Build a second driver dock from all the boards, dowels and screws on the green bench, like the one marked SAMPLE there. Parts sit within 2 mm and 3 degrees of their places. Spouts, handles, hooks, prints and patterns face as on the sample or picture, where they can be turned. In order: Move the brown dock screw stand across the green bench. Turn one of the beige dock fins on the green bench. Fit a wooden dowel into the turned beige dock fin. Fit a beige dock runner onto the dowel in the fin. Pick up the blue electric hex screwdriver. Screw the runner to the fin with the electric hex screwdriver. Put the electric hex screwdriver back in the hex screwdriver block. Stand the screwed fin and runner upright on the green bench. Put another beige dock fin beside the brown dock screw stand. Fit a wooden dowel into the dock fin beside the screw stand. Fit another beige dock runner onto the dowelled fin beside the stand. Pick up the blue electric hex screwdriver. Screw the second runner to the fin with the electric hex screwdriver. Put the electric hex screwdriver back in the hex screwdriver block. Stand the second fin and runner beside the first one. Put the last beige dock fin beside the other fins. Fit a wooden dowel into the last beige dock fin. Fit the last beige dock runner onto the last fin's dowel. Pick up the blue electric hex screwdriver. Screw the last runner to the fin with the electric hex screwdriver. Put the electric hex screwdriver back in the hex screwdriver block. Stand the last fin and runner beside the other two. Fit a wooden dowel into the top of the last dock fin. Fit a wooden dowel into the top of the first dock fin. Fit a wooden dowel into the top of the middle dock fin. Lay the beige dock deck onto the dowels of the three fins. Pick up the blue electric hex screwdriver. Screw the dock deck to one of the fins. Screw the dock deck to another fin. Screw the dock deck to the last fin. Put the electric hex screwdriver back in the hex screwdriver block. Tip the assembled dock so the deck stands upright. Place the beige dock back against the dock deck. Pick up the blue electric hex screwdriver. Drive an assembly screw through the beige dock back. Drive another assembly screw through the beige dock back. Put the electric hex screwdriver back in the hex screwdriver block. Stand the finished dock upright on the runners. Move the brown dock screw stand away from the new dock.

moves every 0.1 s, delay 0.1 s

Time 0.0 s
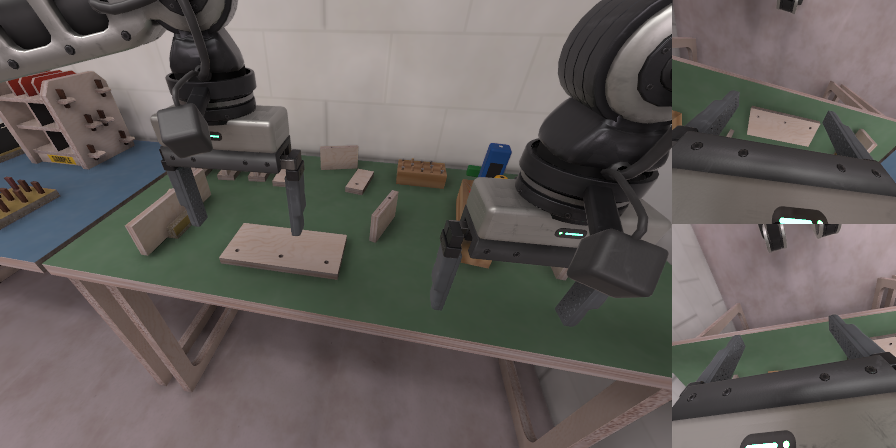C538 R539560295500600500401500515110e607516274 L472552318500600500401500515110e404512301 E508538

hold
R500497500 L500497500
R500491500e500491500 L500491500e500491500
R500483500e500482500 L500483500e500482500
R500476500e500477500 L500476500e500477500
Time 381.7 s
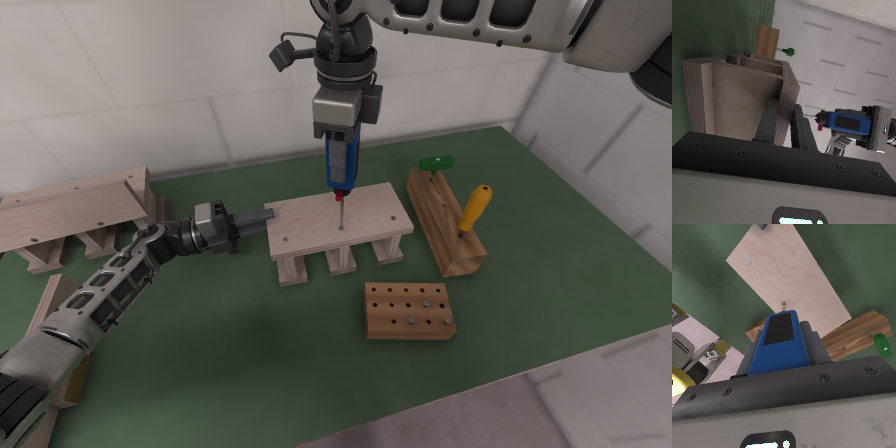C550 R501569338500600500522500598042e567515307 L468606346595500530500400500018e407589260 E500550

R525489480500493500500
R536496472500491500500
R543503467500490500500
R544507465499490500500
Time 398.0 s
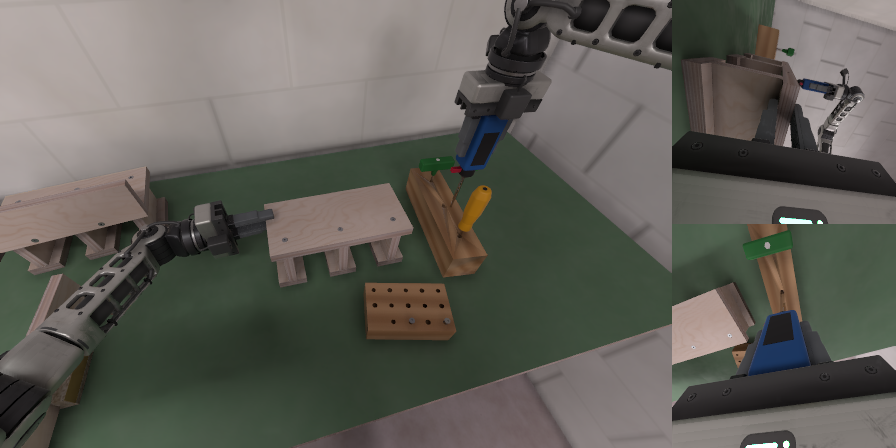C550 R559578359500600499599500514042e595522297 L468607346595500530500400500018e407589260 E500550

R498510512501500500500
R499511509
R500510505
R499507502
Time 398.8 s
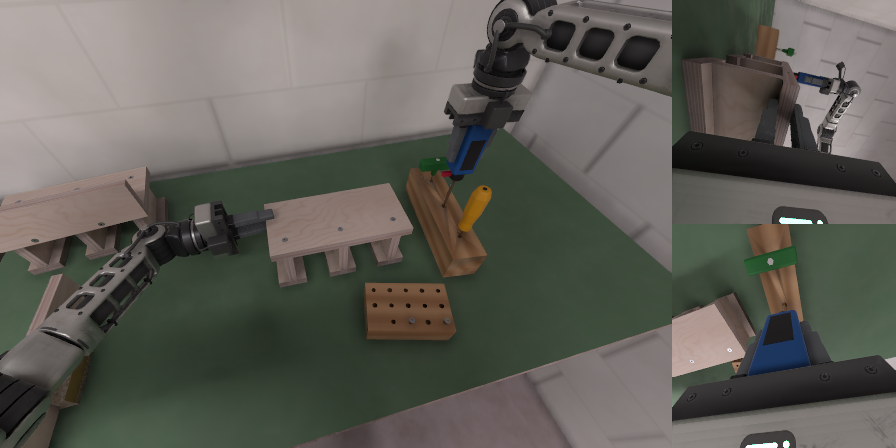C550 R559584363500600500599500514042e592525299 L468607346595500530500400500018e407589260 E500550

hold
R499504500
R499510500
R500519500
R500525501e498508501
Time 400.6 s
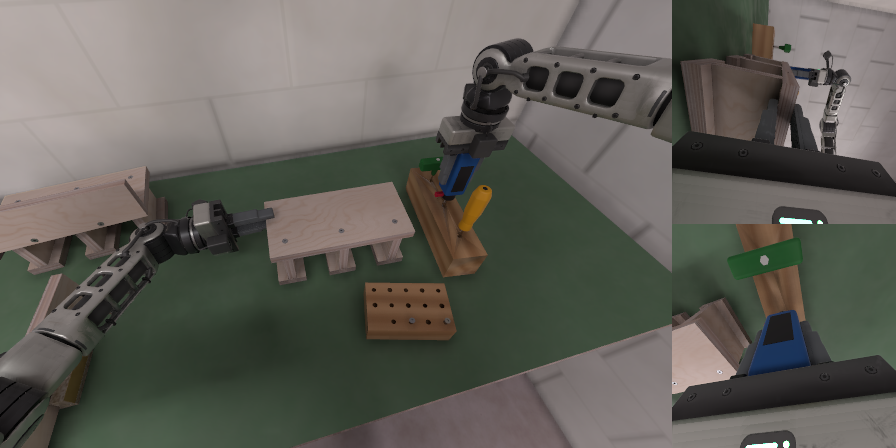C550 R559598363500600500599500514042e591530299 L468603345596499528504402482018e406589259 E500550

L500489497521499505500
L500491497521499505500
L501493496521499505500
L501495496521499505500
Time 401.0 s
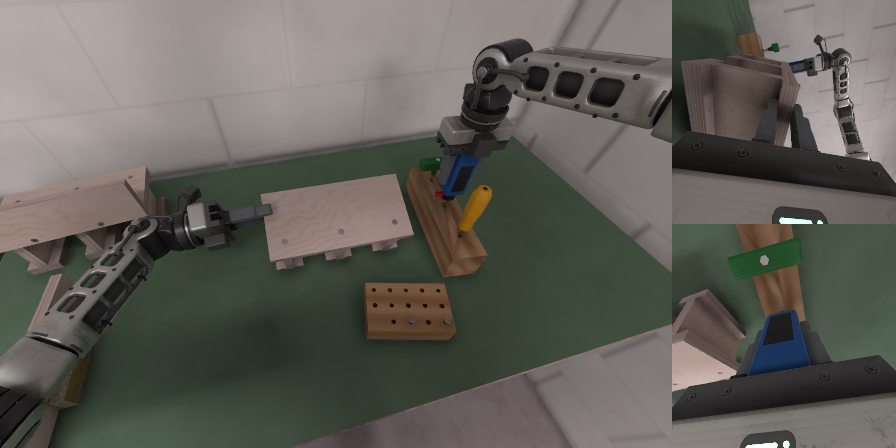C550 R559598363500600500599500514042e591530299 L469599343596497528510411455018e407590257 E500550

L502498495521499505500
L501500495521499505500
L501502495521499505500
L501504495520499505500
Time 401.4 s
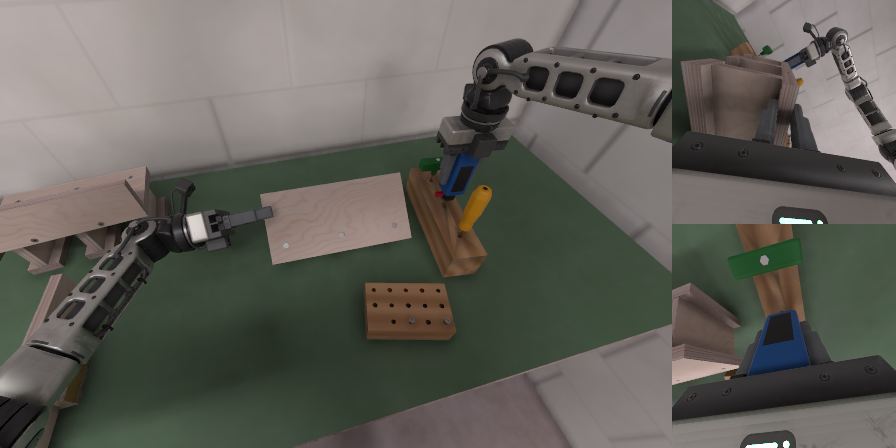C550 R559598363500600500599500514042e591530300 L469598341596495527516429431018e408592255 E500550

L501506495520499505500
L501508495520499505500e509506495
L500510497519499505500e510506496
L500511498519498505500
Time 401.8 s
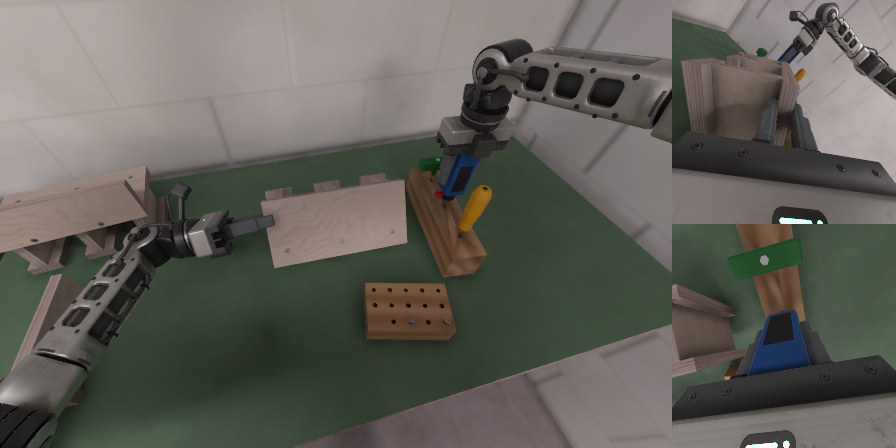C550 R559598363500600500599500514042e591530299 L470600339597494525520454413018e411594253 E500550

L500513498519499505500
L500514498518499505500
L500515500517499505500
L500515501517498504500
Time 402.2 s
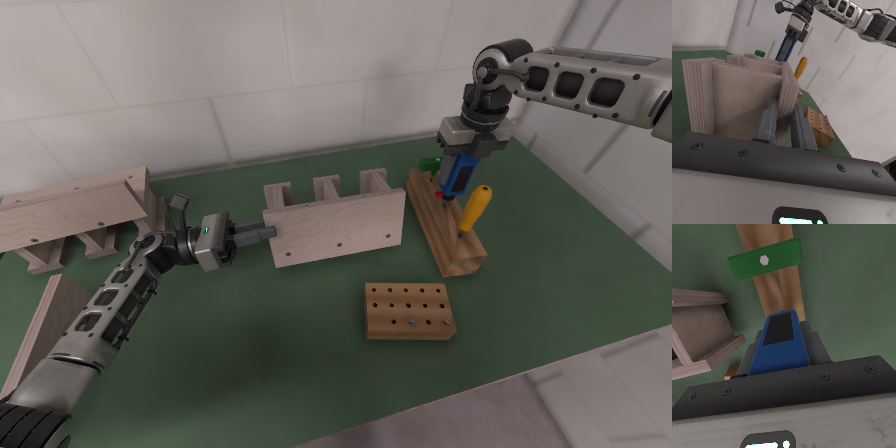C550 R559598363500600500599500514042e591530299 L470605337597494523522482404018e415595254 E500550

L500512501513498503500
L500508501508499502500
hold
L500501501
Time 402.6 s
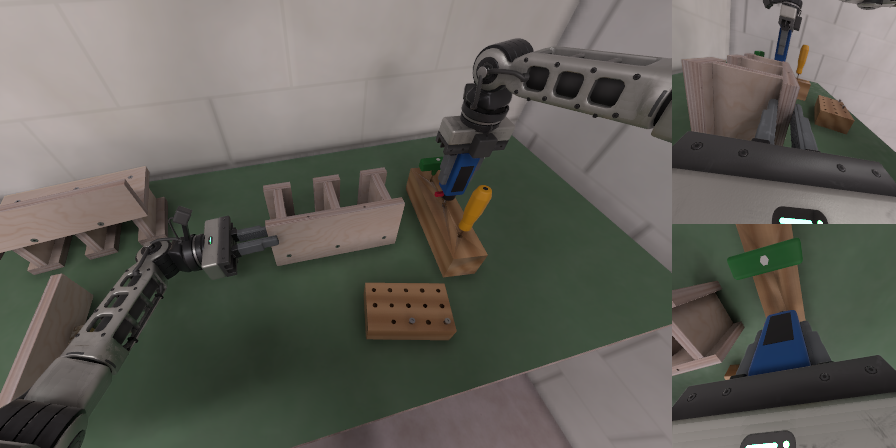C550 R559598363500600500599500514042e591530299 L470609337597493522523501403018e416595255 E500550

hold
hold
R500501500500500500522 L500501501500499501524
hold
L500500500500499500500
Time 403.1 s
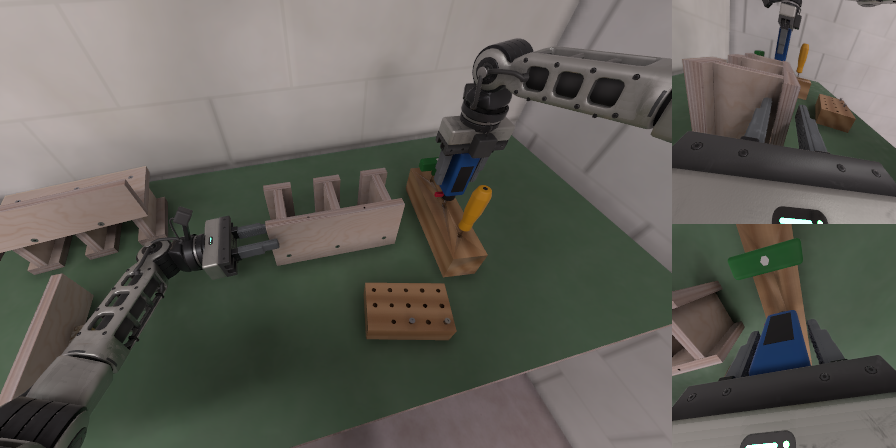C550 R559598363500600500599500514064e591530299 L470610338597494523523501403042e416595255 E500550

hold
hold
R500500500
R500497500 L498500499
R500492500 L492501498
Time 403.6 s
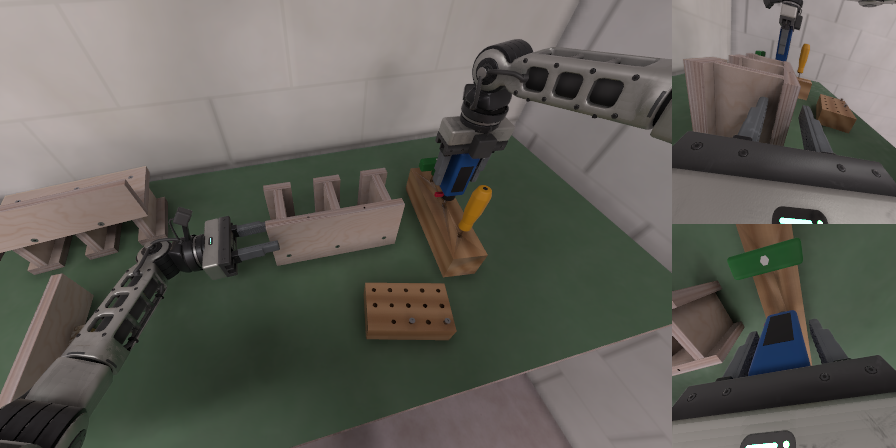C550 R559598363500600500599500514064e591530299 L470610338597494524524501403042e416596255 E500550

R500482500 L485499498500500501500
R500472500 L478497499499499502500
R500463498 L477489507496496504500
R502457495501500500500 L482477518493493507500
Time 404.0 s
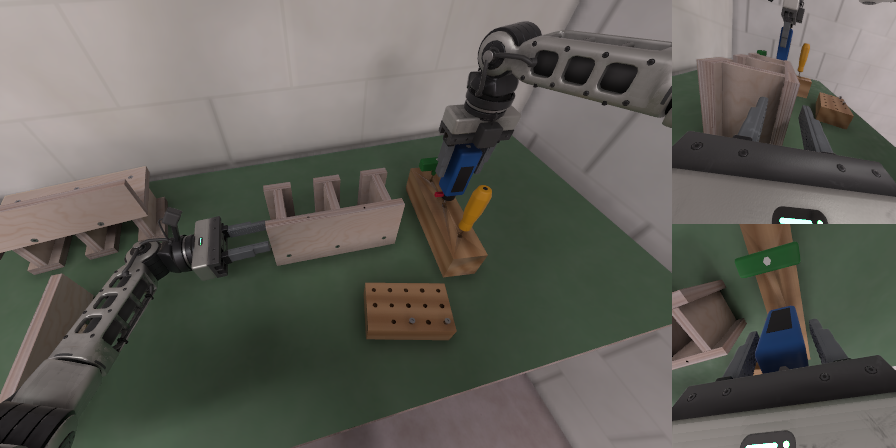C550 R559589363500600500599500514064e592525299 L463609337597496525525500403042e412594253 E500550

R506457488503498501500 L487467527491491510500
R510463478505497502500 L489463532490490511500
R514469469507496502500 L486462533489489512500
R518474462508495502500 L482462532489489512500
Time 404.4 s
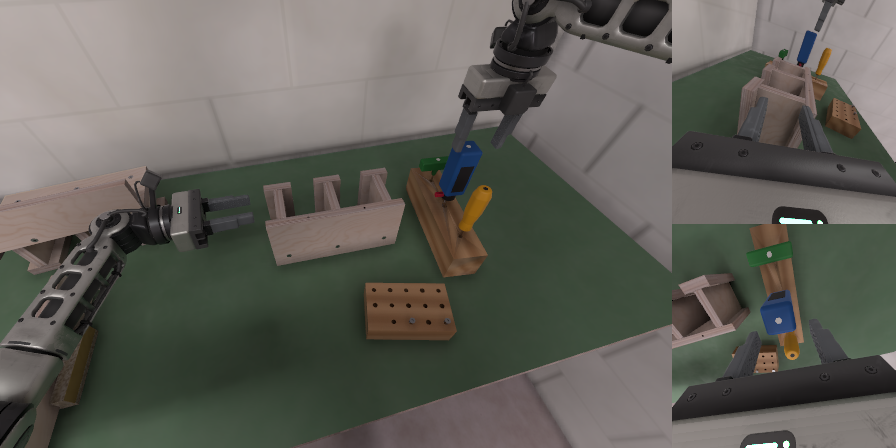C550 R562572356498600506599501517064e603519290 L457595349592514537538492408042e401586258 E500550

R519477460509495502500 L474465526489489512500e475472518
R518481462509495502500 L467469518489489512500e475470512
R513486470507496502500 L462478504488489512500e472470500
R508491480504497502500 L461489487489489512500
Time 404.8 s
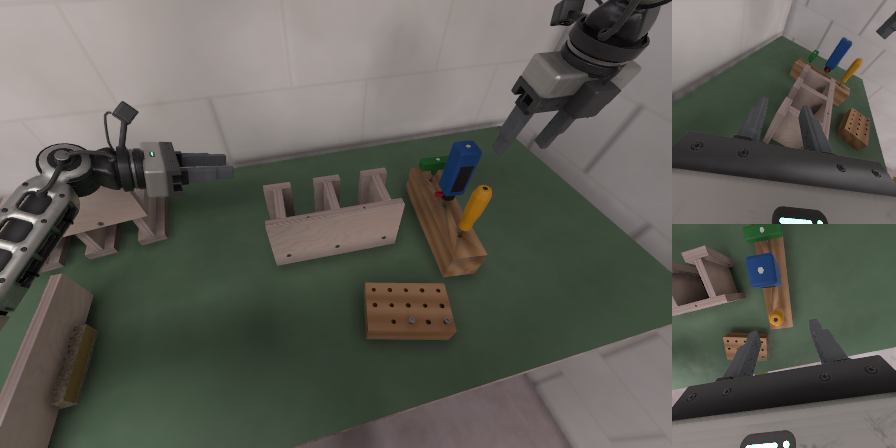C550 R569563340495598519597501524064e618518272 L445581359580537547554486417042e390574262 E500550

R504495489 L466500472489489512500
L475508461489489512500
R501500500500500500500 L486510461491491510500
L494509470493494507500
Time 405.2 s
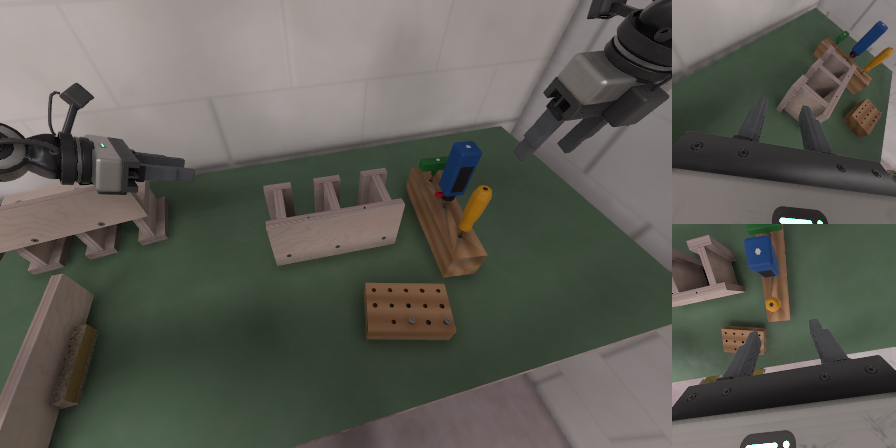C550 R571561336493597521597502526064e620519269 L432582346564558551569485430042e377562248 E500550

L498506483496497504500
R500500500 L499502494
hold
L500500500
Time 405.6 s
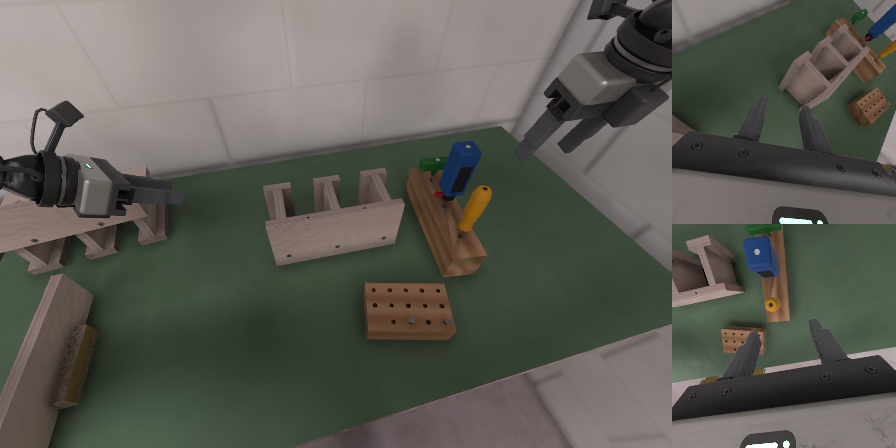C550 R571561336493597522597502526064e620519269 L431583340559563551573486433042e375558244 E500550

hold
hold
B500500502
B499500509
B498500518
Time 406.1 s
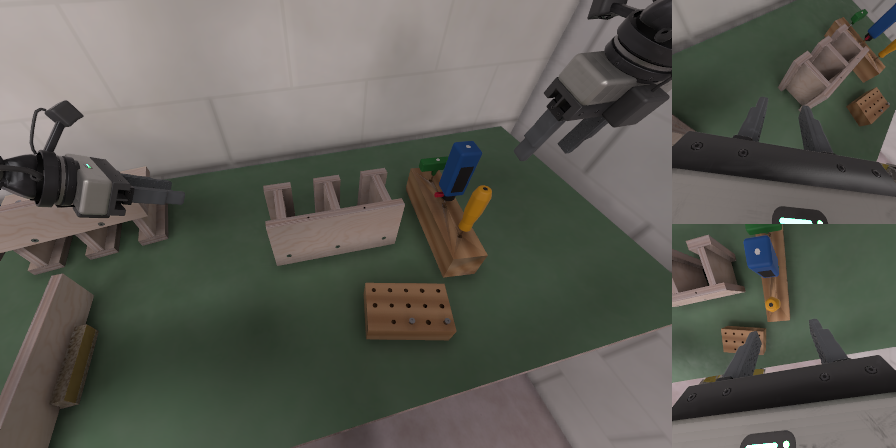C550 R571561336493597522597502525064e619519269 L431583340559563551573486433042e375558244 E500550

B497500528
R499500500 L499500499 B497500537
R499500501 B496500546
R499500501 L499500500 B495500554
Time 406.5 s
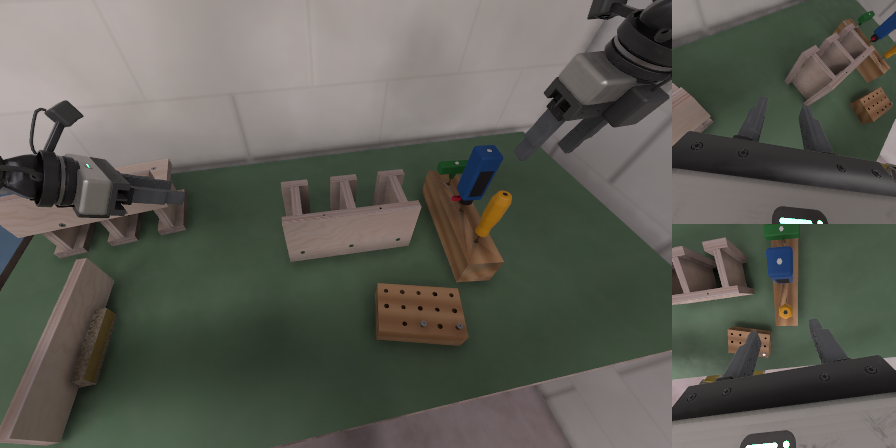C550 R571561336493597522597502526064e618519271 L431583339559563551573486433042e374558242 E500550

B493500561
R499500500 B493499567
B493499572
L500500500 B493499577
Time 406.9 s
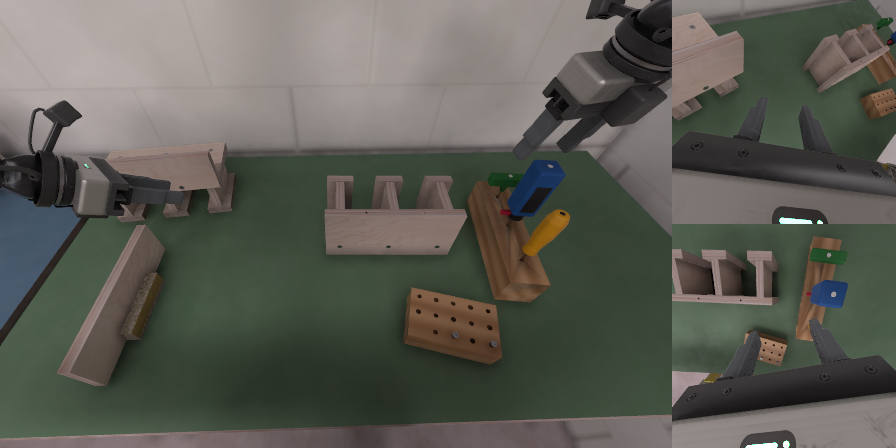C550 R571561337493597521597502526064e618519272 L431583340559563551573485433042e374558240 E500550

B492500580
L499500499 B492500582
B491500583
B492499583
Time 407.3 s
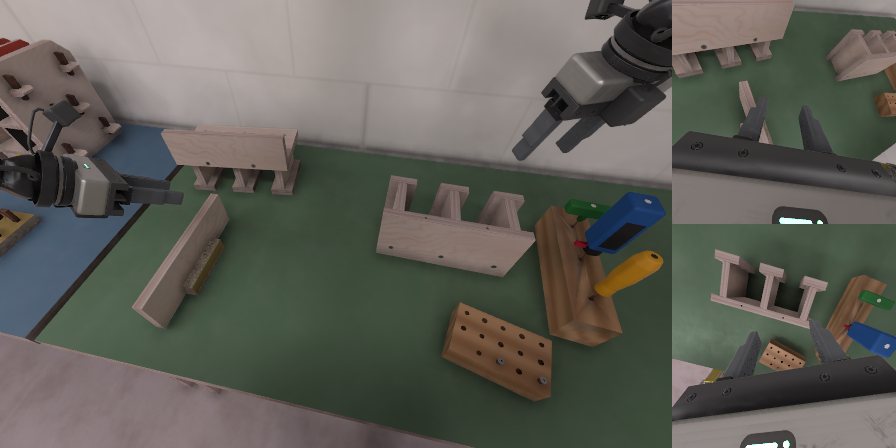C550 R571561337493597521597502525064e618519273 L431583339559563551573485433042e374557240 E500550

B492499582
B492499579
B492500575
B493500570
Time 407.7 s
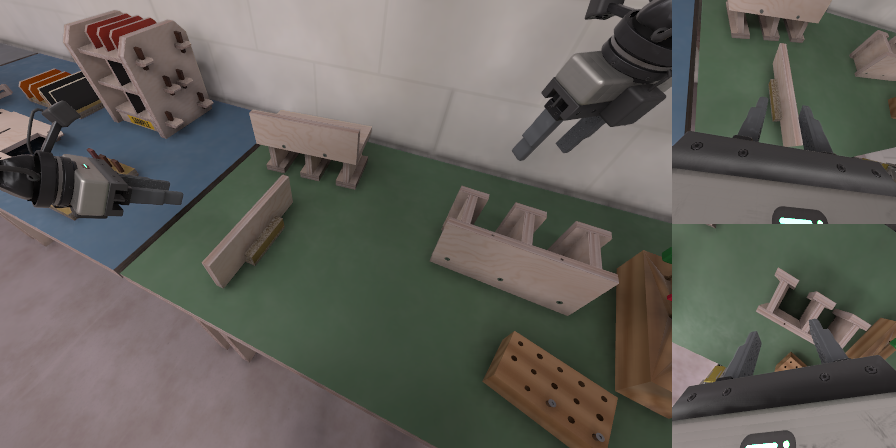C550 R571561337493597521597502525064e618519272 L431583339559563551573485433042e374557240 E500550

B494500565
B494499558
B495499551
L501500500 B496500543
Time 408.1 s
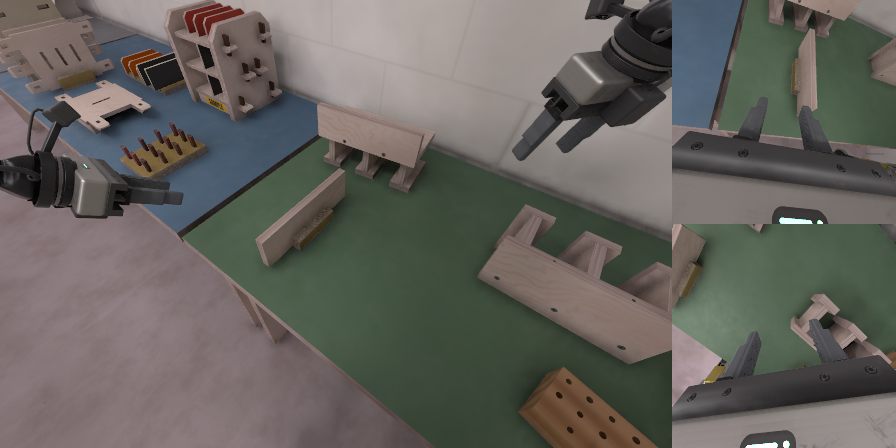C550 R571561337493597521597501525064e619519271 L431583339559563551573485433042e374557241 E500550

R501500500 B497500534
L501500501 B497500524
R501500499 B498500515
L502500500
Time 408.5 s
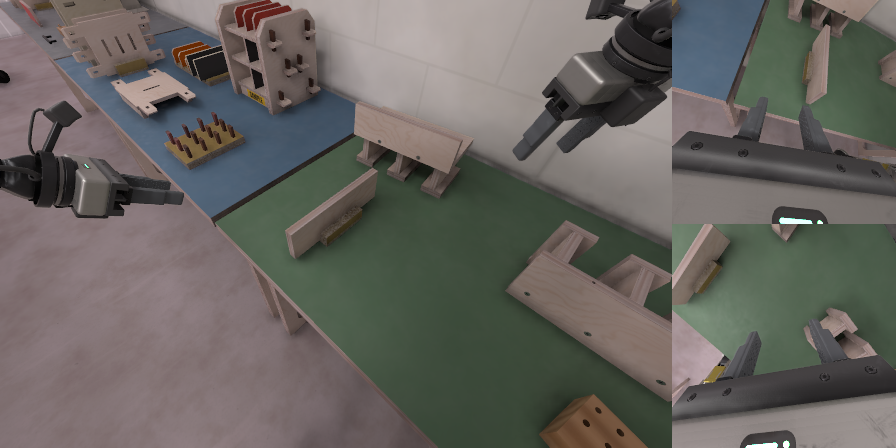C550 R571561337493597521597501525064e619519269 L431583340559563551573485433042e375558244 E500550

R501500500
hold
hold
hold
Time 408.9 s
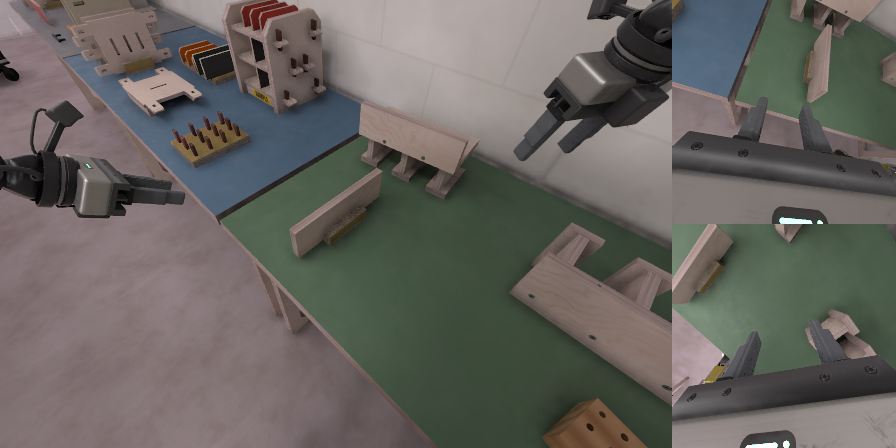C550 R571561336493597522597502525064e619519269 L431583340559563550573485433042e375558244 E500550

R499501500500500500478
R494504502499502500500
R487508505499505500500
R476516510498510500500
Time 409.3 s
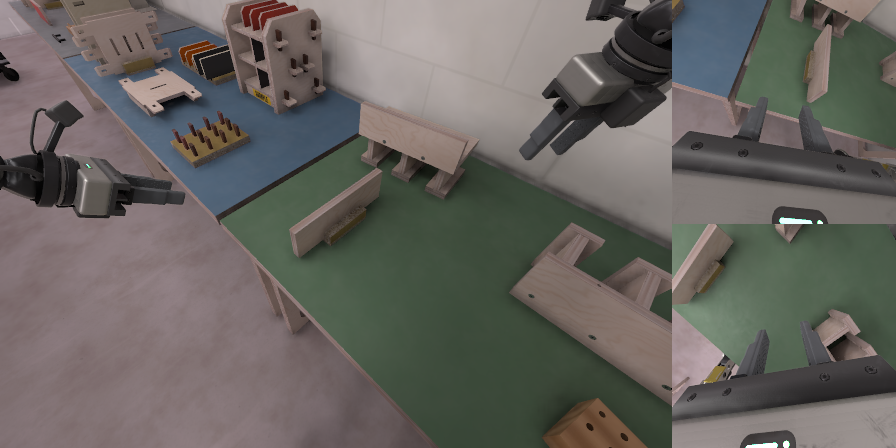C550 R569562337493598521597502523042e618519271 L431583340559563551573485433042e375558244 E500550

R466523513497515501500
R459528516496518501500
R456529517496519501500
R455530518496519501500
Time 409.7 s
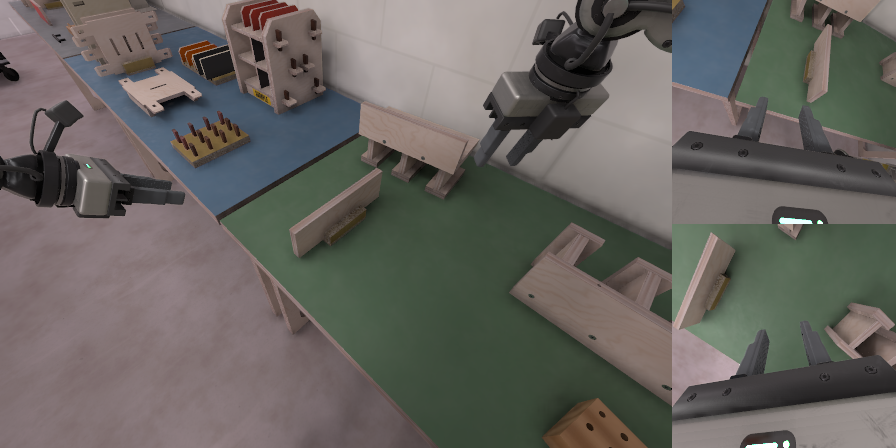C550 R555572343497598517600503501042e607520286 L431583340559563551573485433042e375558244 E500550

R455530517496519501500e461507535
R455530517496519501500e458509532
R454529517496519501500e456511528
R455530517496519501500e453514525
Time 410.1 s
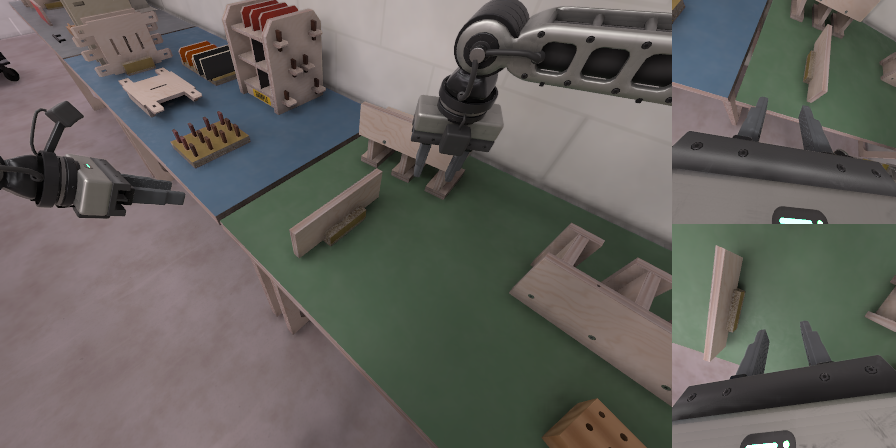C550 R535585350500599511596503473042e589524300 L431583340559563551573486433042e375558244 E500550

R455529518496519501500
R455530517496519501500
R454529517496519501500
R457528516497518501500
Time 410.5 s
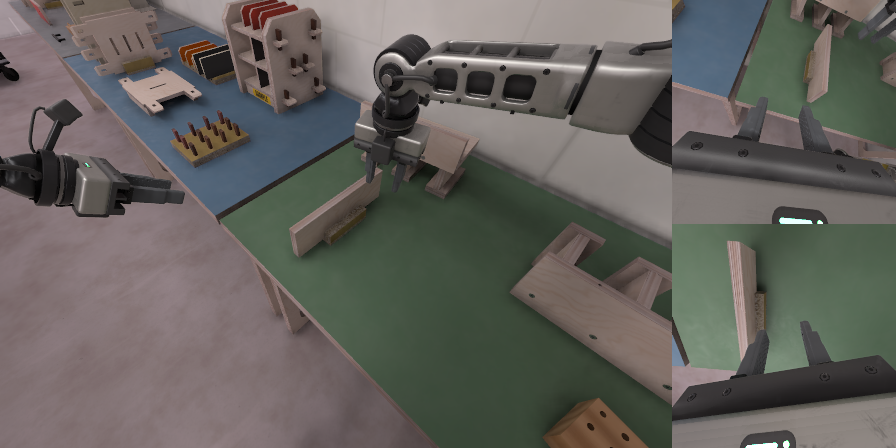C550 R516597357501600504585501447042e566532308 L431583340559563551573485433042e375558244 E500550

R461525515497516501500
R471519512498512501500
R482512507499507501500
R492505504500503501500
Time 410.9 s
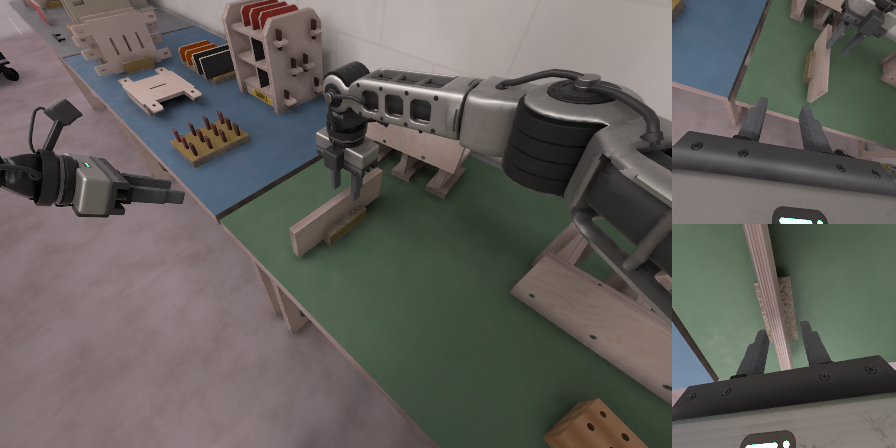C550 R501607363501600500572499431042e545538308 L431583340559563551573485433042e375558244 E500550

hold
hold
hold
hold
hold
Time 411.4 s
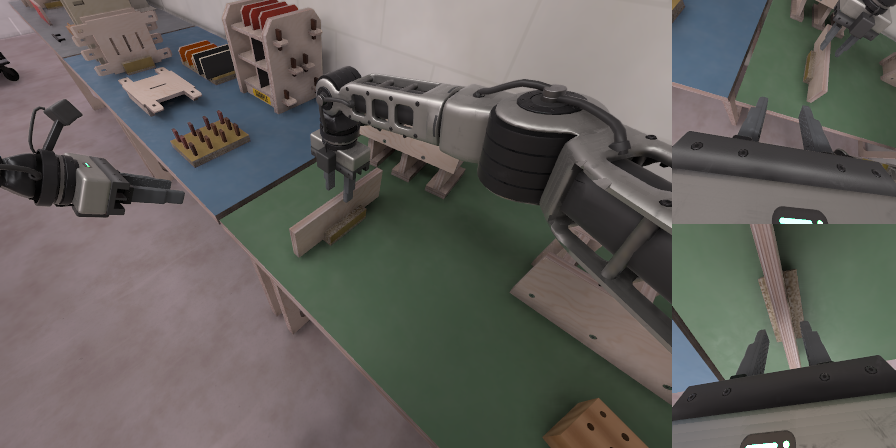C550 R500607363500600500571500430042e544539308 L431583340559563551573485433042e375558244 E500550

R501500500
hold
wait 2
R500503500
R500507500
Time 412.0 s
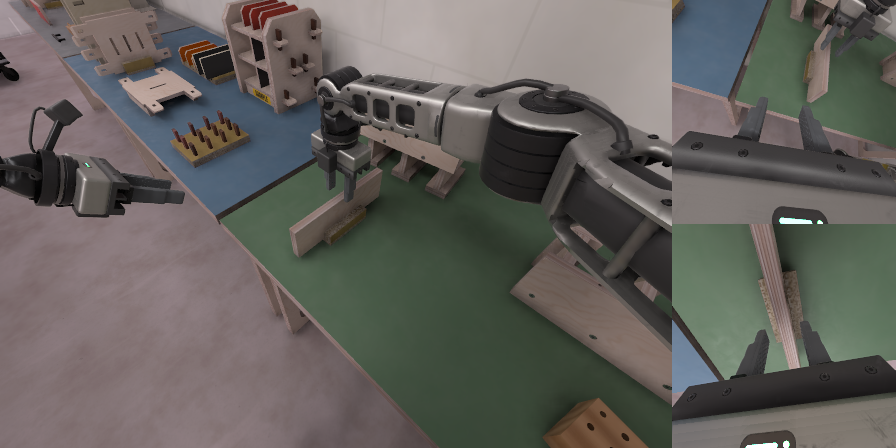C550 R500607363500600500571500430042e544539308 L431583340559563550573485433042e375558244 E500550

R500514500
R500519500
R501520500500501500500
R501518500
